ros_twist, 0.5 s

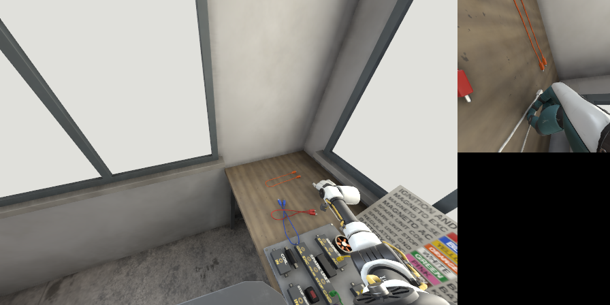R 445 -676 15, 8 -49 -87, 99 16 -1, 0, tips 15 41 122, 17 52 124, 6 44 70, -10 40 62, -21 40 55. Base. Camera 84 -41 739, 75 -19 -63, -25 -97 -1

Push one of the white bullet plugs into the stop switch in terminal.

twist: {linear: {x: 0.012, y: 0.107, z: 0.000}, angular: {x: 0.00, y: 0.00, z: 0.00}}
gripper: {position: 0.000}
thumb: {thumb_x: 0.003, thumb_y: 0.025, thumb_z: -0.008}
index: {index_x: 0.006, index_y: -0.024, index_z: -0.010}
middle: {middle_x: 0.000, middle_y: 0.001, middle_z: -0.007}
ring: {ring_x: 0.000, ring_y: 0.001, ring_z: -0.006}
little: {little_x: 0.001, little_y: -0.001, little_z: -0.004}
cmd_vel: {linear: {x: 0.000, y: 0.000}, angular: {z: 0.000}}
